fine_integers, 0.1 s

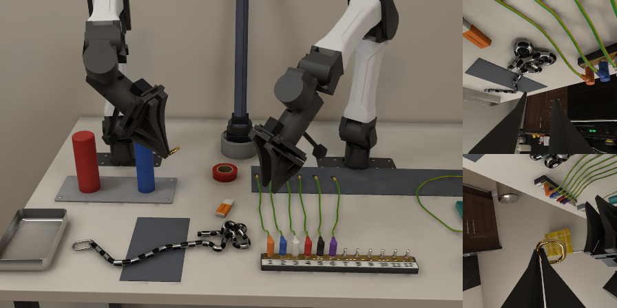R 387 -145 202, 37 76 -53, -90 44 1, 4. L 351 66 112, 38 -53 -75, 84 54 4, 29. Camera 1322 -1 710, -88 -1 -48, -2 100 1
38664,-14510,20161,-11555,18749,6564,380,35107,6570,11184,11953,21560,-3964,2896

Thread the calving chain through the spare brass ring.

38658,-14505,20154,-11549,18750,6558,0,36522,5339,10765,13300,21508,-3738,2940
